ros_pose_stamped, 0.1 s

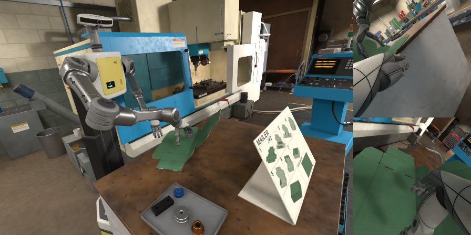R 569 -30 903, 0 -1 -100, 30 95 -1, 90, tips 10 -2 133, 25 104 135, 7 104 135, -11 105 131. L 283 150 800, 15 -23 -96, -54 79 -27, 38, tips 30 -104 101, 28 -151 109, 5 -165 111, -19 -156 106. Base. Camera 867 -887 1404, -33 87 -36, 94 32 -9
right_pose: {position: {x: 0.5688, y: -0.0305, z: 0.9030}, orientation: {x: -0.151, y: -0.988, z: 0.003, w: 0.000}}
right_gripper: {position: 0.0899}
right_thumb: {thumb_x: 0.0100, thumb_y: -0.0019, thumb_z: 0.1335}
right_index: {index_x: 0.0250, index_y: 0.1041, index_z: 0.1354}
right_middle: {middle_x: 0.0068, middle_y: 0.1045, middle_z: 0.1350}
right_ring: {ring_x: -0.0112, ring_y: 0.1048, ring_z: 0.1314}
left_pose: {position: {x: 0.2834, y: 0.1504, z: 0.8000}, orientation: {x: -0.292, y: 0.946, z: -0.133, w: 0.040}}
left_gripper: {position: 0.0379}
left_thumb: {thumb_x: 0.0304, thumb_y: -0.1043, thumb_z: 0.1013}
left_index: {index_x: 0.0283, index_y: -0.1515, index_z: 0.1091}
left_middle: {middle_x: 0.0048, middle_y: -0.1652, middle_z: 0.1106}
left_ring: {ring_x: -0.0187, ring_y: -0.1563, ring_z: 0.1056}
base: {forward: 0.0000, left: 0.0000, turn_left: 0.000}

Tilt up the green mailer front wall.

right_pose: {position: {x: 0.5703, y: -0.0299, z: 0.9032}, orientation: {x: -0.152, y: -0.988, z: 0.003, w: 0.000}}
right_thumb: {thumb_x: 0.0102, thumb_y: -0.0019, thumb_z: 0.1334}
right_index: {index_x: 0.0249, index_y: 0.1045, index_z: 0.1353}
right_middle: {middle_x: 0.0068, middle_y: 0.1046, middle_z: 0.1350}
right_ring: {ring_x: -0.0112, ring_y: 0.1049, ring_z: 0.1314}
left_pose: {position: {x: 0.2847, y: 0.1520, z: 0.7993}, orientation: {x: -0.292, y: 0.946, z: -0.133, w: 0.040}}
left_gripper: {position: 0.0380}
left_thumb: {thumb_x: 0.0303, thumb_y: -0.1042, thumb_z: 0.1014}
left_index: {index_x: 0.0287, index_y: -0.1542, index_z: 0.1048}
left_middle: {middle_x: 0.0048, middle_y: -0.1653, middle_z: 0.1105}
base: {forward: 0.0000, left: -0.0002, turn_left: 0.000}
